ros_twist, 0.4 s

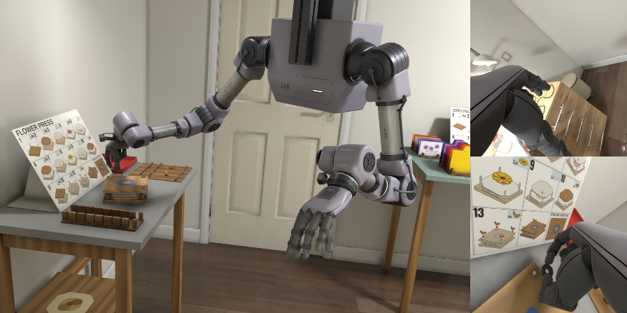R 359 -624 84, 0 0 -100, -21 -98 0, 8, tips 15 29 109, 22 59 109, 5 44 65, -12 42 58, -28 39 52. L 419 324 179, 23 18 -96, -97 9 -22, 96, tips 15 12 123, 26 -105 124, 5 -106 125, -16 -106 122, -40 -102 103. Base. Camera 1123 786 606, -68 -68 -28, -72 69 6

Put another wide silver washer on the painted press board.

right_twist: {linear: {x: 0.015, y: -0.009, z: -0.047}, angular: {x: 0.00, y: 0.00, z: 0.00}}
right_gripper: {position: 0.000}
right_thumb: {thumb_x: 0.000, thumb_y: 0.000, thumb_z: 0.000}
right_index: {index_x: 0.000, index_y: 0.000, index_z: 0.000}
right_middle: {middle_x: 0.000, middle_y: 0.000, middle_z: 0.000}
right_ring: {ring_x: 0.000, ring_y: 0.000, ring_z: 0.000}
right_little: {little_x: 0.000, little_y: 0.000, little_z: 0.000}
left_twist: {linear: {x: 0.000, y: 0.000, z: 0.000}, angular: {x: 0.00, y: 0.00, z: 0.00}}
left_gripper: {position: 0.096}
left_thumb: {thumb_x: 0.000, thumb_y: 0.000, thumb_z: 0.000}
left_index: {index_x: 0.000, index_y: 0.000, index_z: 0.000}
left_middle: {middle_x: 0.000, middle_y: 0.000, middle_z: 0.000}
left_ring: {ring_x: 0.000, ring_y: 0.000, ring_z: 0.000}
left_little: {little_x: 0.000, little_y: 0.000, little_z: 0.000}
cmd_vel: {linear: {x: 0.000, y: 0.000}, angular: {z: 0.000}}
